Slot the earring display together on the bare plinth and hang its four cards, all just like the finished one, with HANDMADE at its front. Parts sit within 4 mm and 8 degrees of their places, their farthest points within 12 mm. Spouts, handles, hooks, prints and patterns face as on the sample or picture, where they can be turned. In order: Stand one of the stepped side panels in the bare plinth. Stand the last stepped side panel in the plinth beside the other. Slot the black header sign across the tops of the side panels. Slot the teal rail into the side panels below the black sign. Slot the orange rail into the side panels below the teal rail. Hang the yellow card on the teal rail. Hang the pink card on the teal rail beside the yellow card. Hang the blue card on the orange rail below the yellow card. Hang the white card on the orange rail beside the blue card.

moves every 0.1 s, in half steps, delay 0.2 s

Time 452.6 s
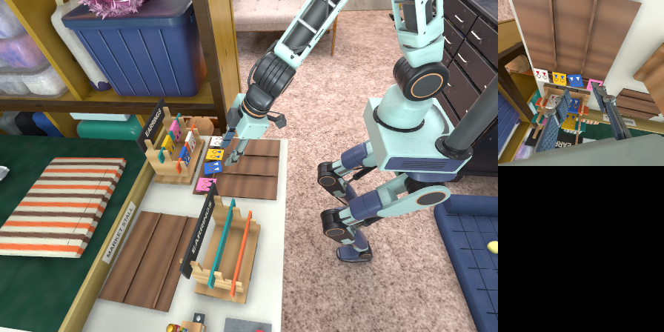C552 R474633371459591509523520405052e566523404

R455528551487524475500
R454528550488524477500e431558541
R449532545490524476500
R449534541490524478500
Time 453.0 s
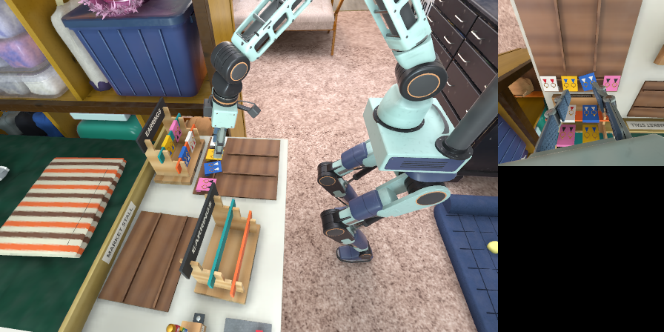C552 R463640384480598504505505400052e552534413

R453538532493522479500
R459536524495520482500
R472530515496514488500
R485520506
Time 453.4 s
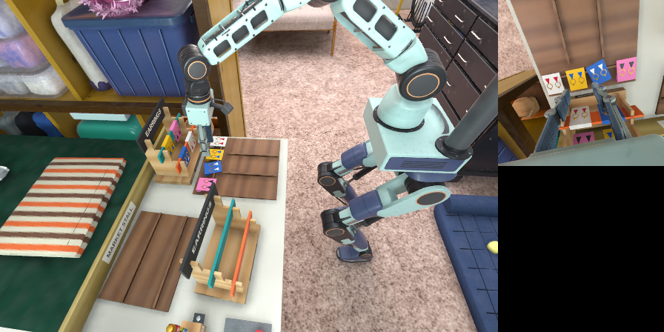C552 R454647390495600501491500400052e537551416

R494508501500502500500
R498502501
hold
hold
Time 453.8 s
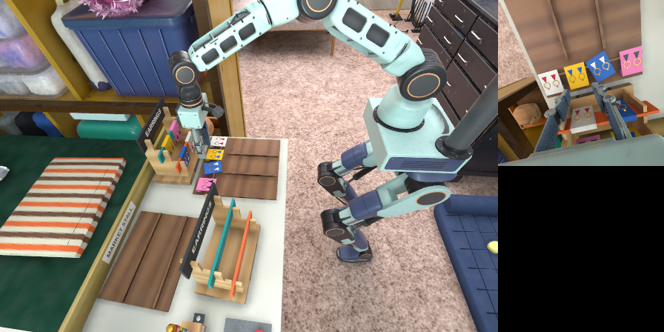C552 R452650390498600500488500401052e534555415

hold
R494510501
R490520503502500499500
R492524502
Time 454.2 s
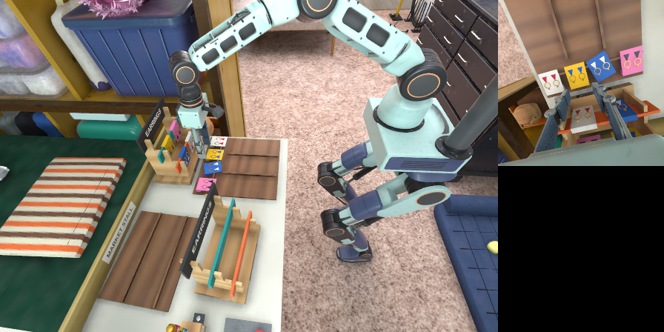C552 R451651391498600500488500401052e534555415

R497522499
R500516500
R500512500
hold
